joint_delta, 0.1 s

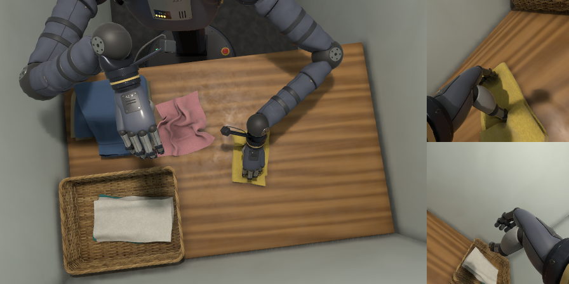R joints 99 16 -50 105 46 -99 53, 536 6 482, 48 14 -87, 83 25 50, 40, tips 15 19 124, 21 74 126, 4 74 126, -12 75 122, -27 76 109. L joints 53 56 -65 108 40 -65 53, 561 257 20, 0 0 -100, -100 2 0, 95, tips 15 8 124, 21 -102 125, 4 -101 126, -13 -98 122, -27 -96 106. Torso joints 641. Base. Camera 604 134 1169, -10 0 -100, -2 100 0

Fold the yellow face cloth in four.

R500500500499500501499499t500499500i500500500m500500500l501500500 L502494500488504502493501t500504499i500496499m500494499r500496500l499496497 B500500500
